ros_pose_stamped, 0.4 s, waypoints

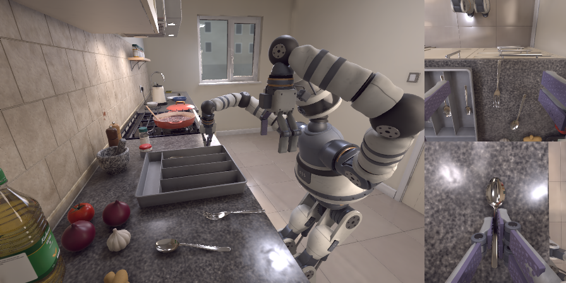R 460 -329 935, 0 -34 -94, -100 1 0, 6. L 356 196 1135, 0 0 -100, 0 100 0, 120. Camera 621 655 1340, -18 -91 -37, -98 20 -2
right_pose: {position: {x: 0.4600, y: -0.3289, z: 0.9350}, orientation: {x: 0.693, y: -0.699, z: 0.122, w: 0.124}}
right_gripper: {position: 0.0057}
left_pose: {position: {x: 0.3559, y: 0.1957, z: 1.1346}, orientation: {x: 0.000, y: 1.000, z: 0.000, w: 0.000}}
left_gripper: {position: 0.1200}

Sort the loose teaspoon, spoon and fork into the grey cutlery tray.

right_pose: {position: {x: 0.4612, y: -0.3110, z: 0.9904}, orientation: {x: 0.708, y: -0.685, z: 0.126, w: 0.120}}
right_gripper: {position: 0.0063}
left_pose: {position: {x: 0.3560, y: 0.1957, z: 1.1349}, orientation: {x: 0.000, y: 1.000, z: 0.000, w: 0.000}}
